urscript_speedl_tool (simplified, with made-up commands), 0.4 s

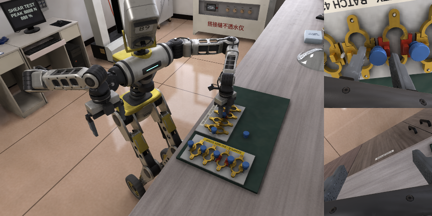R -244 584 642, 0 100 0, 75 0 67, 110. L 257 823 937, 0 100 0, 80 0 60, 40. Base. Camera 881, -5 63 78, 100 8 0

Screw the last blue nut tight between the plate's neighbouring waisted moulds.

right: speedl(in_tool([0.000, 0.000, 0.000, 0.00, 0.00, 0.00]), a=5)
right: rq_move(0)
left: speedl(in_tool([-0.018, -0.001, -0.045, 0.00, 0.00, -0.35]), a=5)
left: rq_move(162)
set_base([0.000, 0.000, 0.000])
